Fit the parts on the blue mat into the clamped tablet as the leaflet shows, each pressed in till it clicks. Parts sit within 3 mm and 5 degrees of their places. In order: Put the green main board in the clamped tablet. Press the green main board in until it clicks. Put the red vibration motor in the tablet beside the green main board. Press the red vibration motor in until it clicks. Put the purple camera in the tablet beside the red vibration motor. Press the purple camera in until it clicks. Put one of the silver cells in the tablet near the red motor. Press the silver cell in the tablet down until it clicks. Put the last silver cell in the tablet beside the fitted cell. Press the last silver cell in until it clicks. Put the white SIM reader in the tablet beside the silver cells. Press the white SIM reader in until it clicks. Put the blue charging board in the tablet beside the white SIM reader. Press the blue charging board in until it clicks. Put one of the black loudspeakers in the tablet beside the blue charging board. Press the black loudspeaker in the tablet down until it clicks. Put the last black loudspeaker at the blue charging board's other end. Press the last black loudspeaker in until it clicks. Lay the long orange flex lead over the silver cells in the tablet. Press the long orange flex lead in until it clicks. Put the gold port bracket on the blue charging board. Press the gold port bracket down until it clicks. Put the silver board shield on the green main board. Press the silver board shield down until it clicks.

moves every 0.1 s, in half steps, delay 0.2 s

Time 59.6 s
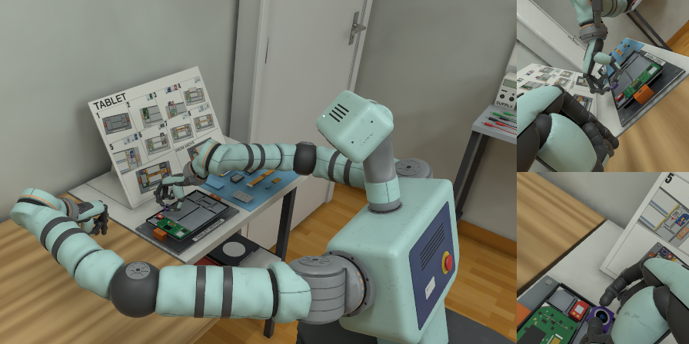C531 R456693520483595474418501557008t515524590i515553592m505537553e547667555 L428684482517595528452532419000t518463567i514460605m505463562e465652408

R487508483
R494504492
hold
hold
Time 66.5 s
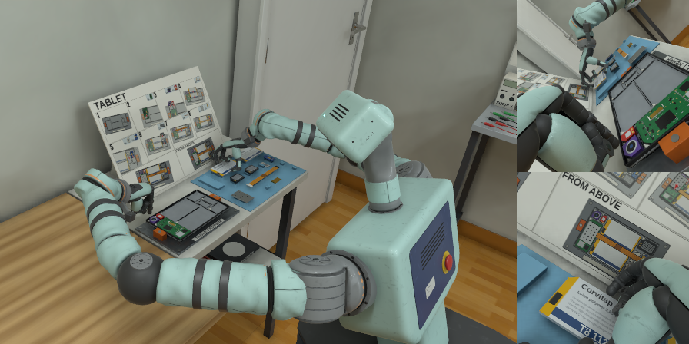C531 R492701591481594472419501559034t513507593i513572594m505537562e593673584 L448689512517595528452532419000t518463567i515460605m505463562e464658419

hold
Rt500506498i500495498
hold
Rt500503499i500500499
Rt500501500i500499500
Rt500502500i500496500m500500497
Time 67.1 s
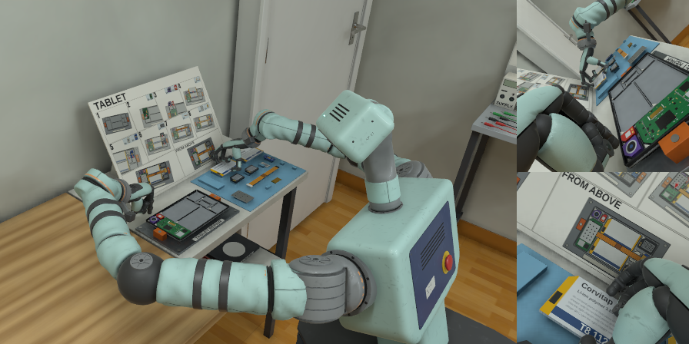C531 R492701591481594472419501559030t513510591i513570592m505537562e593673584 L448689512517595528452532419000t518463567i515460605m505463562e464658419

hold
Rt500503500
Rm500500497
hold
Rm500500497
hold
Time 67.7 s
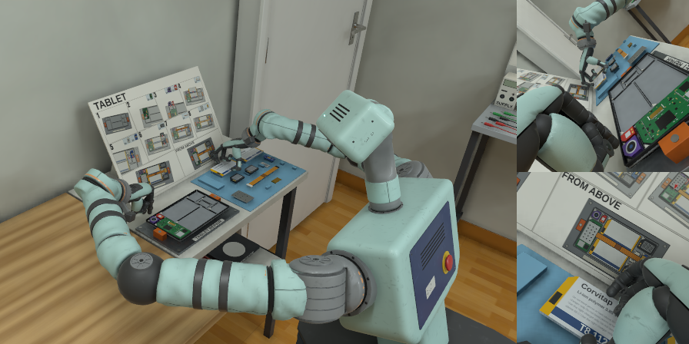C531 R492701591481594472419501559030t513510592i513569592m505537558e593673584 L448689512517595528452532419000t518463567i515460605m505463562e464658419

R501492496 L498492487
R500480494 L492486466
R494470481 L489480450
R487468462t500504499i501496499m500501498 L487478443
R478470445 L488480448
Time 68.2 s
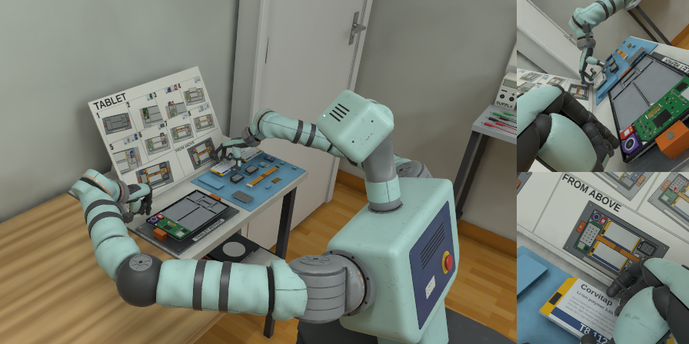C531 R492700591481594472419501559030t513510592i513569593m506537556e593672584 L447688509517595528452532419000t518463567i515460605m505463562e464657417

R469476427m500500498 L490484459
R464482415m500500498 L493488475
R463484408 L499494489
R460488403 L503496497
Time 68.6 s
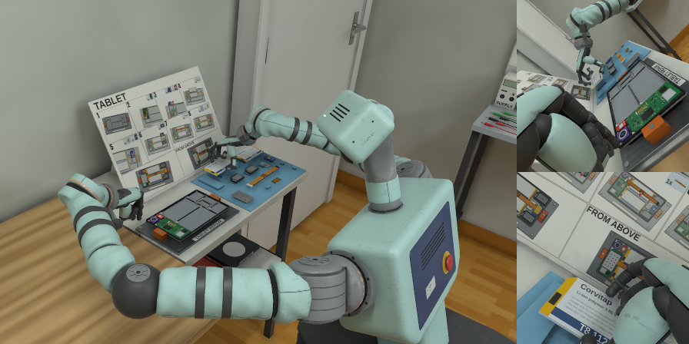C531 R487694579481594472419501559030t513510592i513569592m506538554e588670583 L444684498516595528452532419000t518463567i515460605m505463562e465655408

R461492401
R460496403
R462498404
R464500411
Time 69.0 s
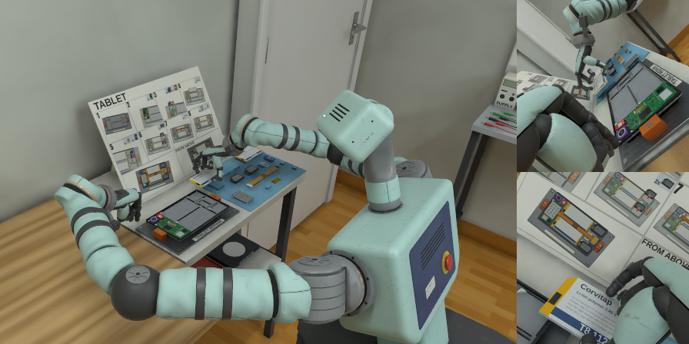C531 R478692558481594472419501559030t513510591i513569592m506538553e575670578 L444684497517595528452532419000t518463567i515460605m505463562e465654407

R467502420
R473506433
R480508445
R486510458
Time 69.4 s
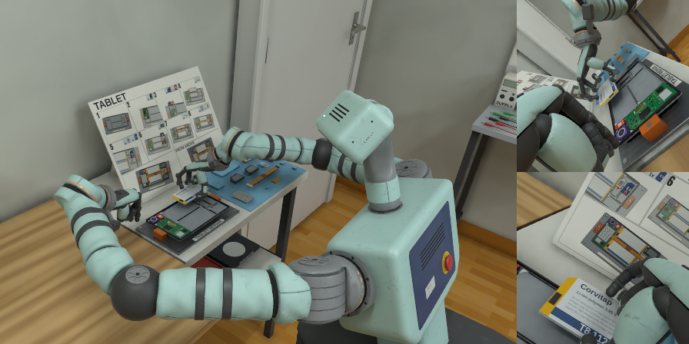C531 R470693538481594472419501559030t513510591i513569592m506538553e562670570 L444684497517595528452532419000t518463567i515460605m505463562e465654407

R492510472
R497508484
hold
hold
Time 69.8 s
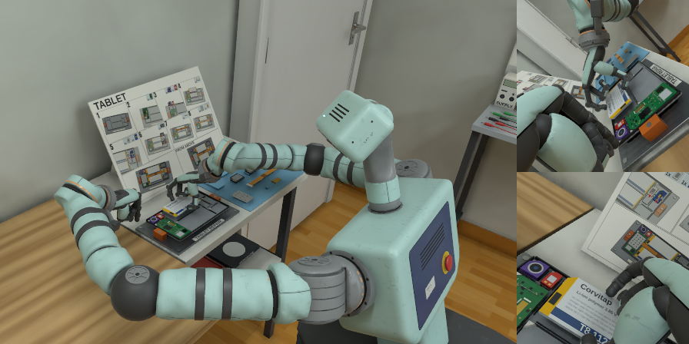C531 R466696529481594472419501559030t513510591i513569592m506538553e556671564 L444684497517595528452532419000t518463567i515460605m505463562e465654407

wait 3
R503498503 L504496501
hold
R503496503
hold
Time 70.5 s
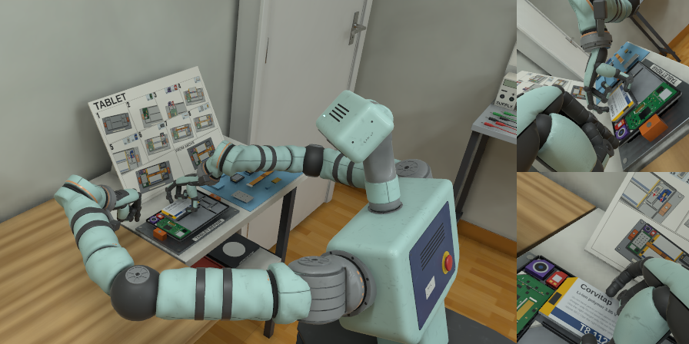C531 R465697528481594472419501559030t513510591i513569592m506538553e556672564 L444684497517595528452532419000t518463567i515460605m505463562e465654408

hold
R504500499501500503500
R507502498501500504500
R507502498
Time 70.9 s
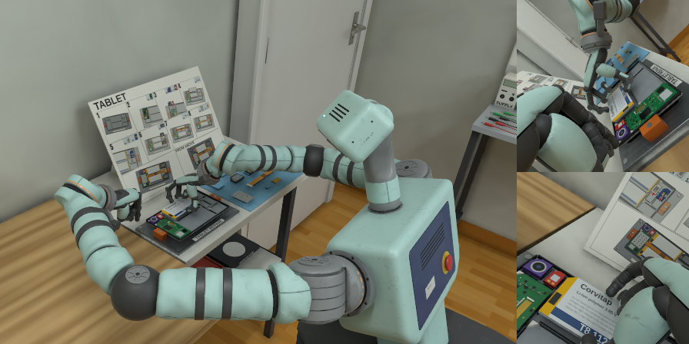C531 R465697528481594472419501559030t513510591i513569592m506538553e556672564 L444684497517595528452532419000t518463567i515460605m505463562e465654408

R504502499499502502500
R502502501499502502500
Rt500506499i500495498
hold
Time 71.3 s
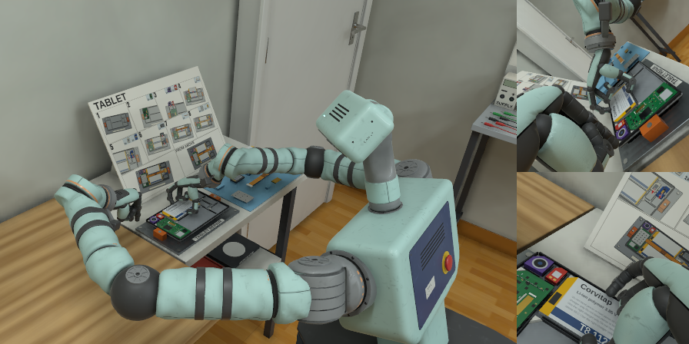C531 R466698528478594472419499559030t513510591i513569592m506538553e557673564 L444684497517595528452532419000t518463567i515460605m505463562e465654408

hold
R502496501t500503500i501497500
Rt500499500i500500501
R503492499i500501502
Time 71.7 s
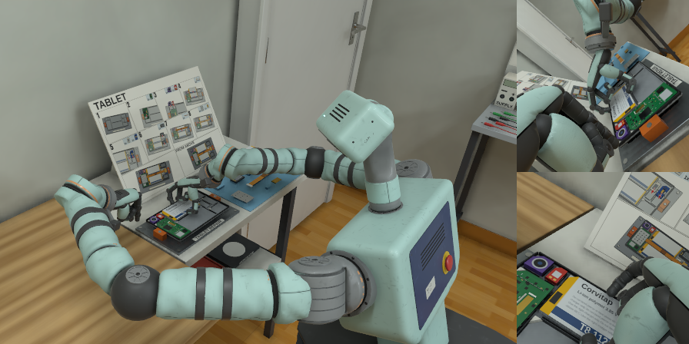C531 R466698528478594472419499559030t513510591i513569592m506538553e557674564 L444684497517595528452532419000t518463567i515460605m505463562e465654408

R504488501t500498500i500502503
R509478511t500496501i500502502m500499502
R515470524t500497502i500501500m500500505e513482519 L507496504
R527470547m500500505 L522498528
